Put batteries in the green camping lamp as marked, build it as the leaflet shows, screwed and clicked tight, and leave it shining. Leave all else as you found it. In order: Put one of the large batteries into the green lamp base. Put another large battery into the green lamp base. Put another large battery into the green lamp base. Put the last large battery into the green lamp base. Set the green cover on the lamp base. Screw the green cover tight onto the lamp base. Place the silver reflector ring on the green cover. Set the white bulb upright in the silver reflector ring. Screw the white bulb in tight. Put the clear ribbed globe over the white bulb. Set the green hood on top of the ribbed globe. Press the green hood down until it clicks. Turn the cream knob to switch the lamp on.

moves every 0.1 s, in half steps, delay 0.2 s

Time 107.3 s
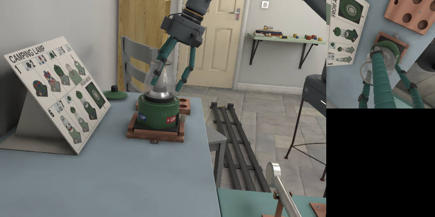C520 R505562480465594498541518589096e585477467

hold
R500502500
hold
R503492499
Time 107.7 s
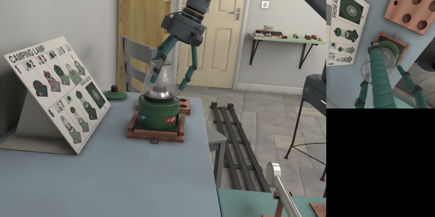C520 R505561481464593498541518589117e586477467

R509478500
R518460500
R521444502
R523438503
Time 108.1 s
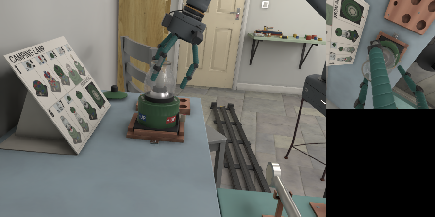C520 R507556480464593498541518589117e588474467

R520440504
R508454515498506499460
R488472532495514502460
R468486551492522502460
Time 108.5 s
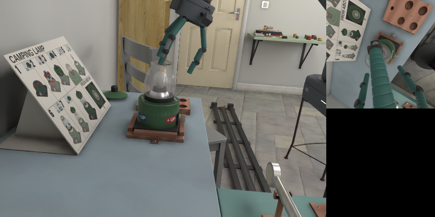C520 R511545481464593498542518589117e593469466

R455490564491530504460
R451492571489532503460e453524543
R450496573488532505460e453528545
R449500575490534506460e457528543
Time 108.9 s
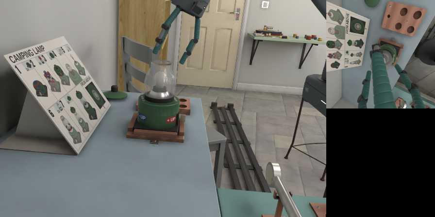C520 R503541493462593499557524579090e585472474

R450502573490534506468
R452508570490532506500
R453518568490532506500
R455528564490534506500
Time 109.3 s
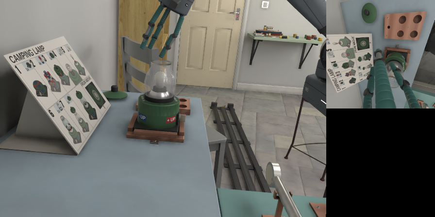C520 R491541511459591502576532557049e574479484

R458536562490534506500
R460546558490532506500
R461554556491532509500
R463558553491532509500
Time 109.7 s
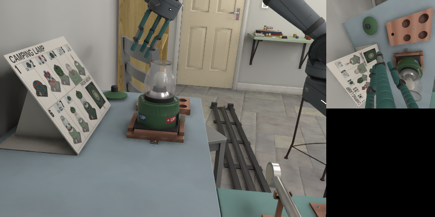C520 R483548523458591505585538536045e565487494

R463560553490534506500
R463560553490534506500
R462562555490532506500
R463562553492532507500
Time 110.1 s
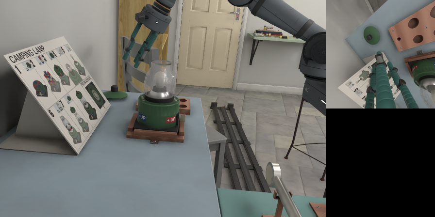C520 R474562537456589509590543507044e558497502

R463560553492534507500
R465556549492530507500
R470548543493526505500
R479536532494520503500
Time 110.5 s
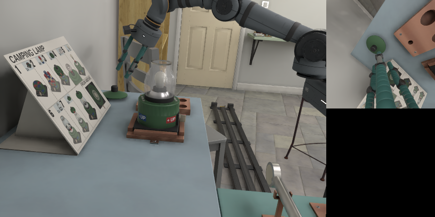C520 R466575549456589513587546482044e550509511

R486522518496512503500
R491510509498506504500
R494504503
R497502501
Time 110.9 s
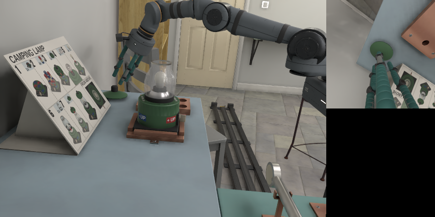C520 R463581554456589515584546472044e547514515

hold
hold
hold
R492514502
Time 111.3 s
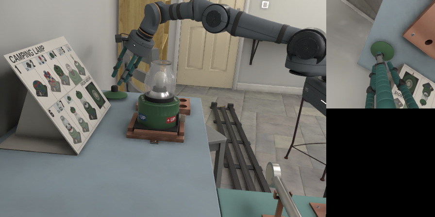C520 R463581554456588515583547471044e547515515

R486528506
R480538508
R480538508
R486530504
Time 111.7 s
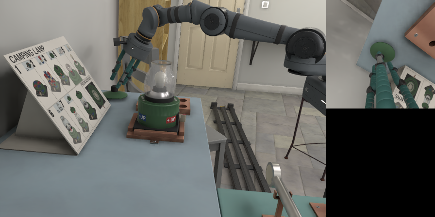C520 R460586555456588515584547471044e545519518

R489518503502500501473
R493508501
R497504501
hold
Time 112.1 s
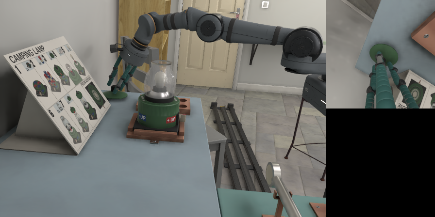C520 R457591555456588516584547472036e544523519

hold
hold
hold
hold
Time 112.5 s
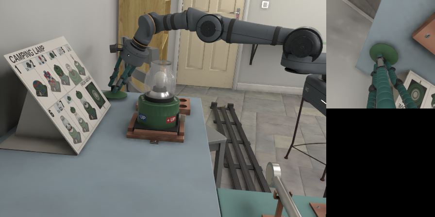C520 R457591556455588516583547472030e544523519

R503496499498500499504
R504488497
R505480498
R506480497
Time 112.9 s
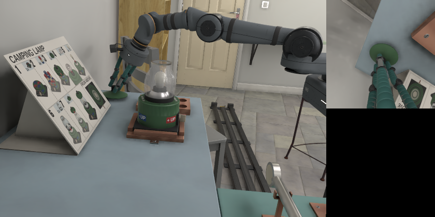C520 R458590555456588515584547471029e544522519

hold
hold
hold
hold
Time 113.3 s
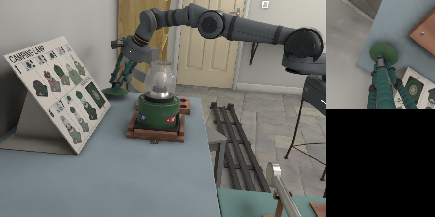C520 R459587555456588515584547471029e544520519

R502480496e503498495
R505460491e507484488
R515440476500494500500e514456478
R525428461500490500500
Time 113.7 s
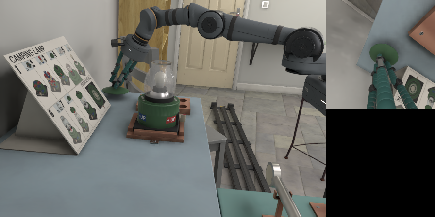C520 R459583554455588515583547471029e545519517

R532416452501488498500
R535410446501488498500
R534410448501488498500
R534412448501488498500
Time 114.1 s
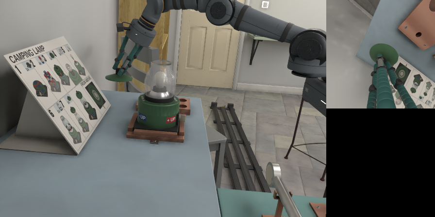C520 R465565544454588512585548479029e551504509

R534412448499488497500
R535412446499486497500
R538418441501486498500
R542428434501486498500
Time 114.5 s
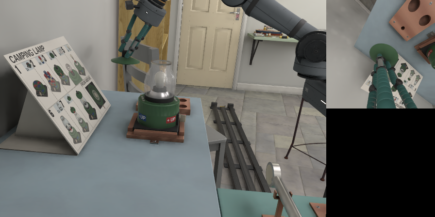C520 R473544532453588507587548489029e559490501

R548444421499486497500e545458449
R554464415499486497500
R558482411501486498500
R559494409501486498500
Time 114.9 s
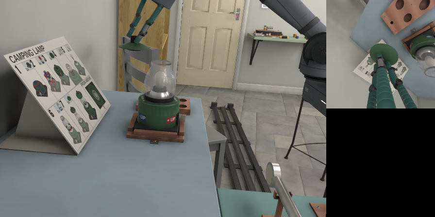C520 R483534517452588503588548497029e570480489

R552500419501488498500
R541502436499492497500
R526502459499494497500
R515502476
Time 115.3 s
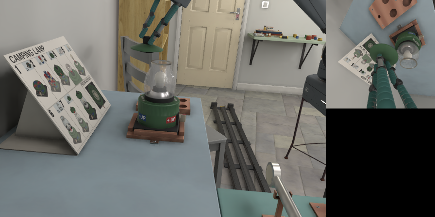C520 R495533498452588499588548505029e583473477

R508502489
R503500495
R501498498
hold
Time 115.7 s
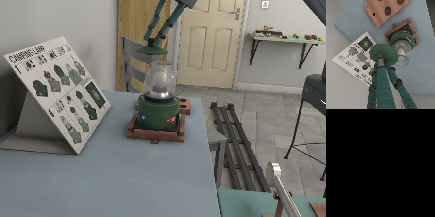C520 R496533496453588499588547506029e585472474

hold
R507500488
R514502473
R522502455
R529504445
